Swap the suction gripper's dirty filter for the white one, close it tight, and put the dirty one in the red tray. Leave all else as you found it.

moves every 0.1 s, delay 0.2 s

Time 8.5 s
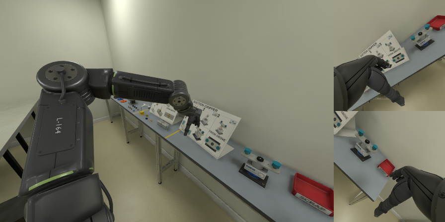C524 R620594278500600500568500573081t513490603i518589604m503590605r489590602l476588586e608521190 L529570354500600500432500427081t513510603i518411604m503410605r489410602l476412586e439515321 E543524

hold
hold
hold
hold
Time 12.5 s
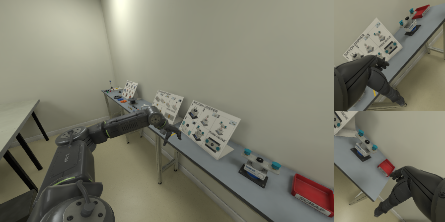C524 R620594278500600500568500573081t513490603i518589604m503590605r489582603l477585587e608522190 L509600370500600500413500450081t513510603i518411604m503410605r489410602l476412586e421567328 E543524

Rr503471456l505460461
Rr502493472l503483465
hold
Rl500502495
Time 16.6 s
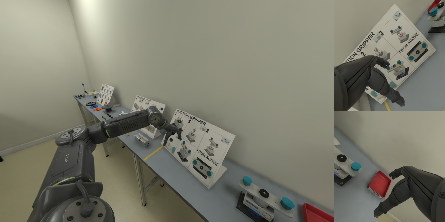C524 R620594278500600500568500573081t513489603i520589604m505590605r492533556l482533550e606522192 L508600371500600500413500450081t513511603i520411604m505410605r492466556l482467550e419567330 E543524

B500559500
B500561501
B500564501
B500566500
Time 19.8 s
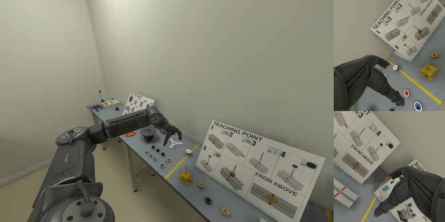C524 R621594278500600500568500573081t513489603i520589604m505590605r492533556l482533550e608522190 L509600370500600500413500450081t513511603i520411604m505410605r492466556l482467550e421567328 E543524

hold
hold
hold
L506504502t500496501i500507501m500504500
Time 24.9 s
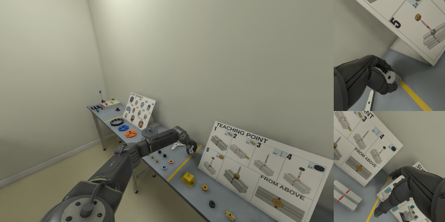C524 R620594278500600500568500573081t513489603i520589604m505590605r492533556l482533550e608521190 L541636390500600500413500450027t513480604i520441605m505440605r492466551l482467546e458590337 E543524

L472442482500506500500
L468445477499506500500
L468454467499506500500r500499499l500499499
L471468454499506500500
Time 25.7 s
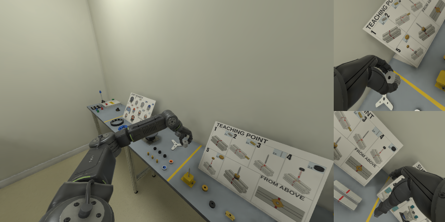C524 R620594278500600500568500573081t513489603i520589604m505590605r492533556l482533550e608522190 L526608372501600501408501461027t512480604i520441605m505440605r492466548l482466543e434578334 E543524

L484498444498506500500
L488498455
L492499470498503500500
L496499483499502500500
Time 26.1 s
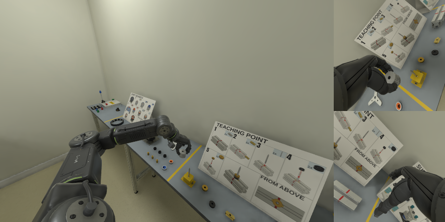C524 R620594278500600500568500573081t513489603i520589604m505590605r492533556l482533550e608522190 L520607353500600501406501467027t512480604i520441605m505440605r491465547l482465543e424572330 E543524

hold
hold
hold
hold
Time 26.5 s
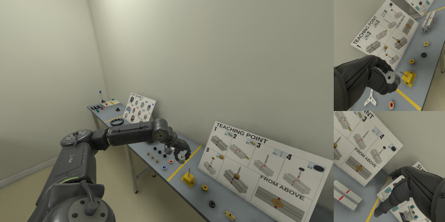C524 R620595278500600500568500573081t513489603i520589604m505590605r492533556l482533550e608522190 L519606347500600500405500469027t511480604i520441605m505440605r491465547l482465543e422571329 E543524

B500499500
B500496500
B500490500
B500484500
B500478500
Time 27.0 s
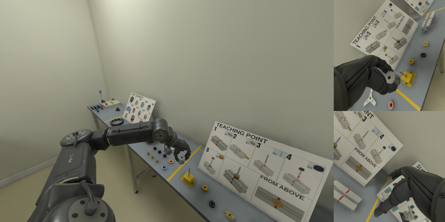C524 R620594278500600500568500573081t513489603i520589604m505590605r492533556l482533550e609522189 L519607347501600500405500469027t511480604i520441605m505440605r491465547l482465543e424571328 E543524

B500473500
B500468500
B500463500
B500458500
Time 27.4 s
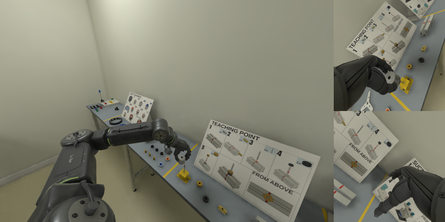C524 R621594278500600500568500573081t513489603i520589604m505590605r492533556l482533550e610522189 L519606347500600500405500469027t511480604i520441605m505440605r491465547l482465543e424571327 E543524

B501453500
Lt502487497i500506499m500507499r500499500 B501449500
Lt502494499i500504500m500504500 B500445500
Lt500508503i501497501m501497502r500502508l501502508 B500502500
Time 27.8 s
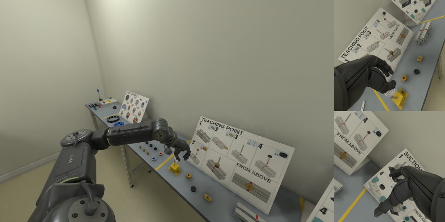C524 R621594278500600500568500573081t513489603i520589604m505590605r492533556l482533550e611522188 L519606347501600500405500469010t512469602i519447604m505445603r491465547l482465543e425571327 E543524

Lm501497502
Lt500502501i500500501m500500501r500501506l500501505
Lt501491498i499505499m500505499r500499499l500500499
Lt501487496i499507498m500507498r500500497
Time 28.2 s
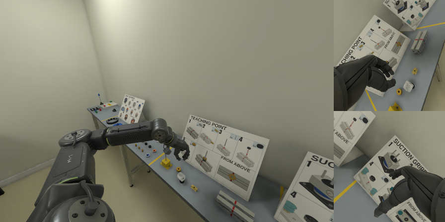C523 R616596281499600501568500573081t513489603i520589604m505590605r492533556l482533550e601521199 L514606350499600501405500469016t513474604i520446605m505444605r491467554l482467549e414569333 E543524

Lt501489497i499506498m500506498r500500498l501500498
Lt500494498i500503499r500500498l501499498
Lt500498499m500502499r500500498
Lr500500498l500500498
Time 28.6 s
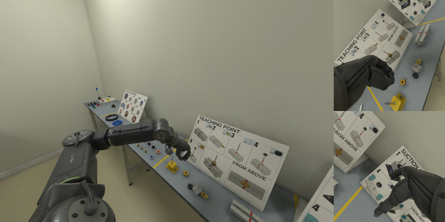C524 R621595277499600500568501573081t513489603i520589604m505590605r492533556l482533550e607522189 L519606346500600500405500469000t514462601i519453603m505451603r491466552l482467547e422571329 E543524

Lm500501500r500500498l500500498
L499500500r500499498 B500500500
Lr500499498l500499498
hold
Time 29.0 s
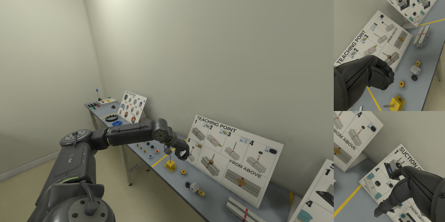C524 R621594278500600499568500573081t513489603i520589604m505590605r492533556l482533550e609522189 L519607347501600500405501469000t514462600i519453603m505453602r492466549l482466545e424571328 E543524

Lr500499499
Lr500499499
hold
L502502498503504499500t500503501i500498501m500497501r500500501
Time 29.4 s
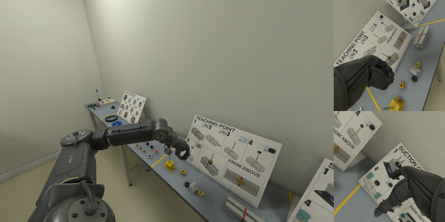C524 R620595278500600500568500573081t513489603i520589604m505590605r492533556l482533550e608522191 L518606347500600500405500469000t514462600i519453603m505453603r492465548l482465543e422571329 E543524

L506506494507510498500t499514504i501489502m500489502r500501503l501501503
L508510491510516497500t499525504i501482502m500481502r500502507l501502504
L509511490512518496500t499524503i501482501m500482502l500501505
L509512490512519495500i500489500
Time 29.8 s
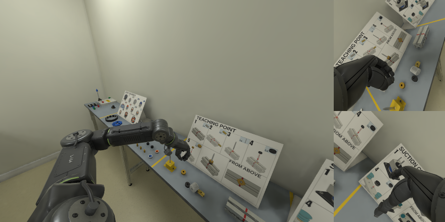C524 R620595278500600500568500573081t513489603i520589604m505590605r492533556l482533550e608522190 L520608346502600504403503475010t513469603i520446605m505446604r492465549l482466545e422571329 E543524

L509512490512519495500r500500502l500500503
L509513490512520495500m500499500
L509513490512520495500
L509512490512520495500
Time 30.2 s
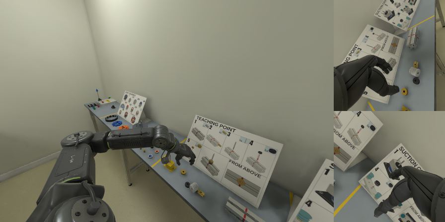C524 R620594278500600500568500573081t513489603i520589604m505590605r492533556l482533550e608522190 L523612344509598516400509497044t512489605i520432605m505432606r492467555l482467549e422572328 E543524

L509513490512519495500
L509513490512519495500
L509513490513519495500
L509513490513520495500
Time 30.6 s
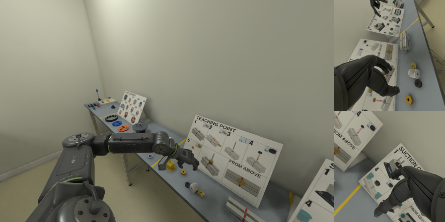C524 R620594278500600500568500573081t513489603i520589604m505590605r492533556l482533550e608522190 L526616341519595527403513521045t512489605i520432605m505432605r492466555l482467550e422574328 E543524

L508513491513520496500
L508514491512519496500
L507514492512519495500
L506515493512519495500
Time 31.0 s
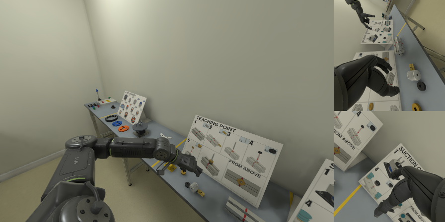C524 R620594278500600500568500573081t513489603i520589604m505590605r492533556l482533550e608522190 L530620339531589535411513544045t512489605i520432605m505432605r492466555l482467550e423577328 E543524

L505516494512519495500
L503517495512519496500
L502518496512520496500
L501518497513520496500
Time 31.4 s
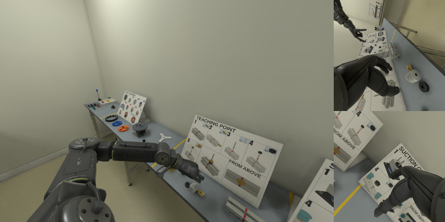C524 R620594278500600500568500573081t513489603i520589604m505590605r492533556l482533550e608522190 L532625337543582538424511564045t512489605i520432605m505432605r492466555l482467550e424580328 E543524

L499519498513520495500
L499518499511516496500
L499517499508512497500
L499513499505507498500
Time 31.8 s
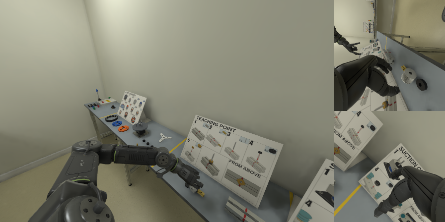C524 R620594278500600500568500573081t513489603i520589604m505590605r492533556l482533550e608522190 L533631336556574538440504580045t512489605i520432605m505432605r492466555l482467550e425583328 E543524

hold
hold
hold
hold
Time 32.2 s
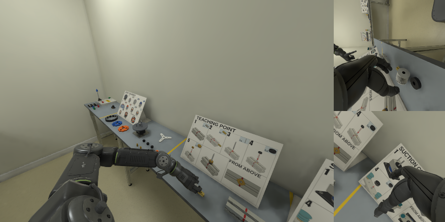C524 R620594278500600500568500573081t513489603i520589604m505590605r492533556l482533550e608522190 L533635336560571537447500585045t512489605i520432605m505432605r492466555l482467550e426585327 E543524

L501505499
L501511499500501500500
L502516499
L501516499
L501513499
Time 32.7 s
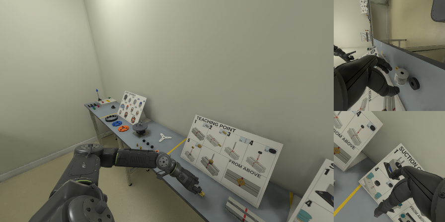C524 R620594278500600500568500573081t513489603i520589604m505590605r492533556l482533550e608522190 L533638336561571537448500585045t512489605i520432605m505432605r492466555l482467550e426586327 E543524

L501511499
hold
hold
hold
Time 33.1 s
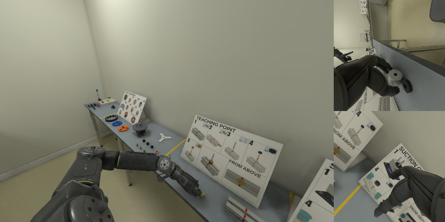C524 R620594278500600500568500573081t513489603i520589604m505590605r492533556l482533550e608522190 L534642336561571536448500586045t512489605i520432605m505432605r492466555l482467550e428589327 E543524

hold
Lt500497500i500503500m500503500
Lt500491500i500508500m500509500
Lt500488500i500512500m500512500
Lt500488500i500511500m500511500
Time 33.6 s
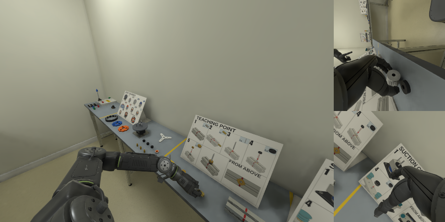C524 R620594278500600500568500573081t513489603i520589604m505590605r492533556l482533550e608522190 L534643336561571536448500585039t512487605i520435605m505435606r492466555l482467550e428589327 E543524

Lt501497499i500501499m500501499
Lt502491498i499502499m500502498r500499498l500500498
Lt502485496i499505498m500505497r500500497
Ll501500498
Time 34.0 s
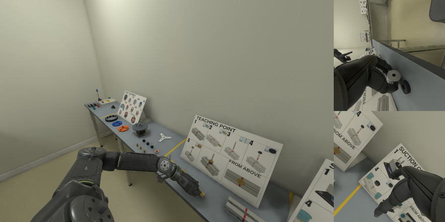C524 R620594278500600500568500573081t513489603i520589604m505590605r492533556l482533550e608522190 L534643336561571537448500585029t513482605i520439605m505440605r492466555l482467550e428589327 E543524

L500498499t501485496i499509498m500508498r500500498l501499498
L500490499r500500498
L500482499r500500498l500500498
L499478499499499501500r500500498l500500498
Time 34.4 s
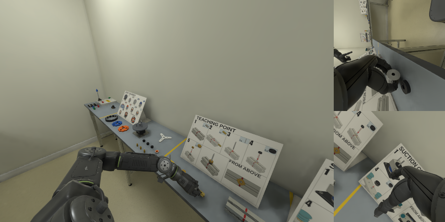C524 R620594278500600500568500573081t513489603i520589604m505590605r492533556l482533550e608522190 L534642336561571536448500585028t513480604i520440605m506441605r492466552l483466547e427589327 E543524

L500479499497498502500
L500483499492494504500r500500498l500500498
L501486500486491505500
L500488500483489506500e504493505
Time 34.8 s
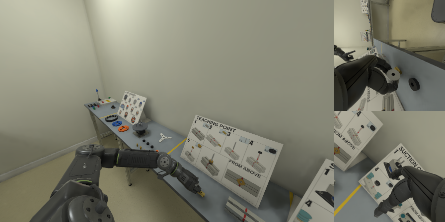C524 R620594278500600500568500573081t513489603i520589604m505590605r492533556l482533550e608522190 L534636336558573536446502584028t513480604i520440605m506441605r492466550l482466545e427586328 E543524

L500489501481488506500r500499499l500499499
L499490501481487507500
L498490501481487507500
L498490501481487507500
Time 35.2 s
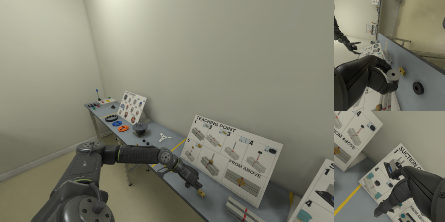C524 R620594278500600500568500573081t513489603i520589604m505590605r492533556l482533550e608522190 L534632336548583527435514574028t513480604i520440605m506441605r492466548l482466543e428584329 E543524

L497490502481487507500r499499499l500499499
L497491503481487507500
L496492503481487507500
L495492503481488507500
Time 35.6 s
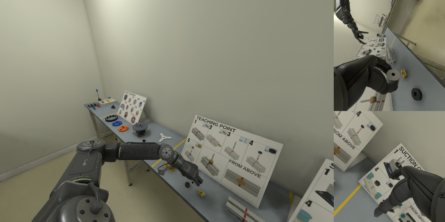C524 R620594278500600500568500573081t513489603i520589604m505590605r492533556l482533550e608522190 L533630336538591514423523560028t513480604i520440605m506441605r491465547l482465543e428582330 E543524

L494492503481488507500
L494493503480488507500
L494494503480487507500
L493495504481487507500
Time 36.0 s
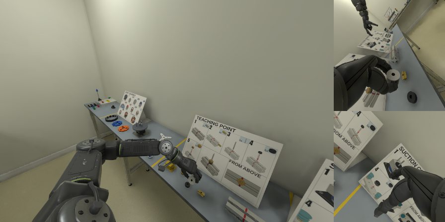C524 R620594278500600500568500573081t513489603i520589604m505590605r492533556l482533550e608522190 L531628337529596498414528542028t513480604i520440605m506441605r491465547l482465543e428581330 E543524

L493496504481487507500
L492496504481487507500
L492496504481487507500
L492496504481487507500
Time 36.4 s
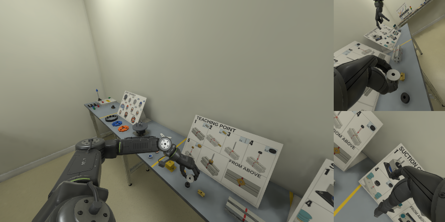C524 R620594278500600500568500573081t513489603i520589604m505590605r492533556l482533550e608522190 L528626338523595480407528523028t513480604i520440605m506441605r491465547l482465543e428581330 E543524

L492497504481487507500
L492497504481487507500
L492497504481488507500
L492497504481488507500
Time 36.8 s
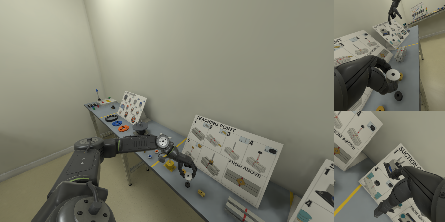C524 R620594278500600500568500573081t513489603i520589604m505590605r492533556l482533550e608522190 L526625339520591463403523503027t513480604i520440605m506441605r491465547l482465543e427580330 E543524

L492497504481488507500
L492497503481487507500
L492497503481487507500
L492497503481487507500
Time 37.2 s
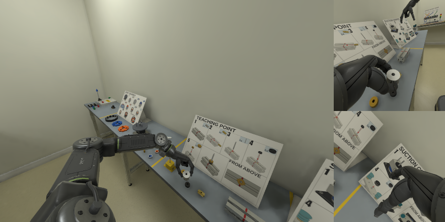C524 R620594278500600500568500573081t513489603i520589604m505590605r492533556l482533550e608522190 L523624340519582447402514485027t513480604i520440605m506441605r491465547l482465543e426579330 E543524

L492498503482488507500
L494498502487492505500
hold
hold
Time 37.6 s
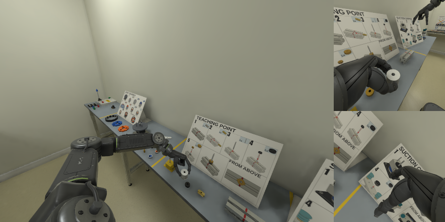C524 R620594278500600500568500573081t513489603i520589604m505590605r492533556l482533550e608522190 L521623341522572434404502470027t513480604i520440605m506441605r491465547l482465543e425578329 E543524

hold
hold
B500499500
B500494500
B500488500
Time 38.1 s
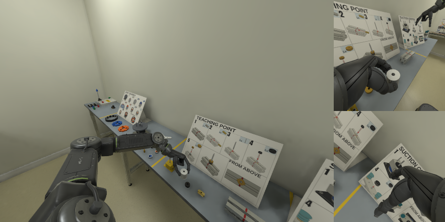C524 R620594278500600500568500573081t513489603i520589604m505590605r492533556l482533550e608522190 L521623341522570432405500469027t513480604i520440605m506441605r491465547l482465543e425578329 E543524

B500482500
B500476500
B501469500
B501463499
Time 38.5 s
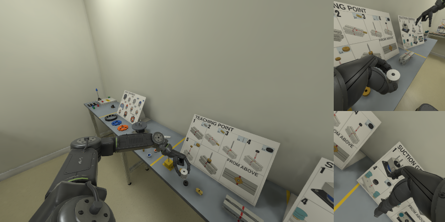C524 R621594278500600500568500573081t513489603i520589604m505590605r492533556l482533550e610522188 L521623341522570432405500469027t513480604i520440605m506441605r491465547l482465543e427578328 E543524

B500458499
B500453500
B501448500
B501444499
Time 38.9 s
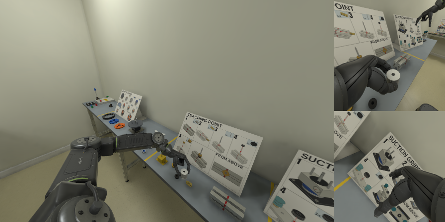C524 R621594278500600500568500573081t513489603i520589604m505590605r492533556l482533550e610522188 L521623341522570432405500470027t513480604i520440605m506441605r491465547l482465543e427578327 E543524

B501440499
B501436500
B501433500
B500430499
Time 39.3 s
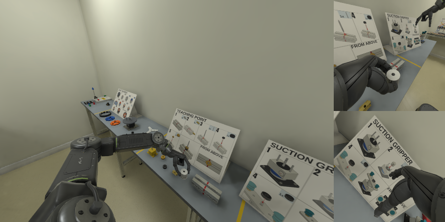C524 R621594278500600500568500573081t513489603i520589604m505590605r492533556l482533550e611522187 L521623341522570432405500470027t513480604i520440605m506441605r491465547l482465543e428578326 E543524

B500428499
B501427500
B501426500
B501425499
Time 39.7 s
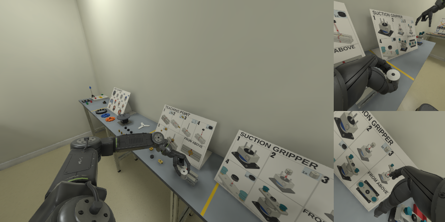C524 R620594278500600500568500573081t513489603i520589604m505590605r492533556l482533550e611522188 L521623341522570432405500470027t513480604i520440605m506441605r491465547l482465543e428578327 E543524

B501425499
B501426499
B501428500
B501429500
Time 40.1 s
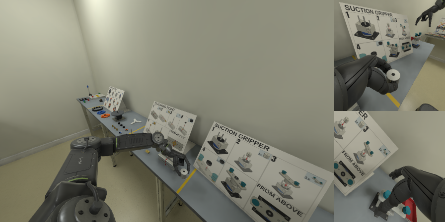C524 R620594278500600500568500573081t513489603i520589604m505590605r492533556l482533550e611522188 L521623341522570432405500470027t513480604i520440605m506441605r491465547l482465543e428578326 E543524

B500431499
B500434499
B501438500
B501441500
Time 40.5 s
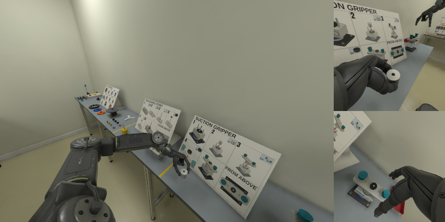C524 R620594278500600500568500573081t513489603i520589604m505590605r492533556l482533550e610522188 L520623341522570432405500469027t513480604i520440605m506441605r491465547l482465543e427578327 E543524

B501445499
B500450499
B500455500
B500460500
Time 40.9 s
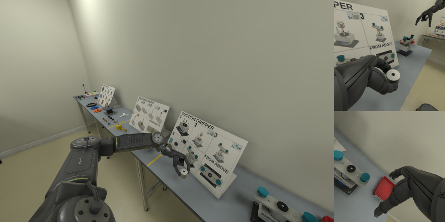C524 R620595278500600500568500573081t513489603i520589604m505590605r492533556l482533550e610522189 L520623341522571433405500469027t513480604i520440605m506441605r491465547l482465543e427578328 E543524

L498500500 B501465500
B501471500
B500478500
B500484500
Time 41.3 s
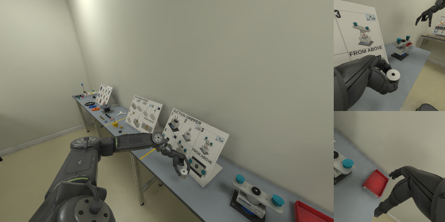C524 R620594278500600500568500573081t513489603i520589604m505590605r492533556l482533550e609522190 L520623341522571433405500469027t513480604i520440605m506441605r491465547l482465543e426578329 E543524

Lt500486497r500499500 B500490500
hold
hold
hold
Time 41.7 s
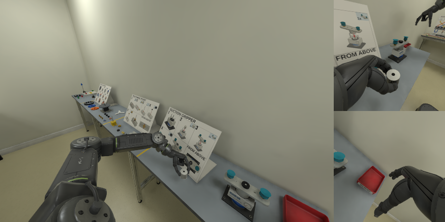C524 R620594278500600500568500573081t513489603i520589604m505590605r492533556l482533550e608522191 L520623341522571433405500469028t512481604i520440605m506441605r491464547l482465542e425578330 E543524

hold
hold
hold
Lt503485497m499507498 E490505
